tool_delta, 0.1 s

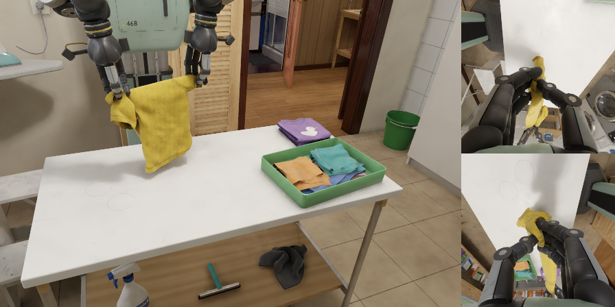R -283 313 817, 13 99 5, -35 0 94, 1, tips 0 -6 143, 23 6 145, 0 13 147, -23 4 144. L -83 306 920, -14 99 -5, 44 2 -90, 0, tips 0 5 143, 23 -2 144, 0 -13 148, -23 -4 145. Base. Camera 1374, 2 51 86, 100 -3 0

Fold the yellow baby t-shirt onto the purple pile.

R501500498500500500499t500507497i500499499m500490497r500500500 L498502498500500500500t500491496i500500500m500512496r500502499 B500500500
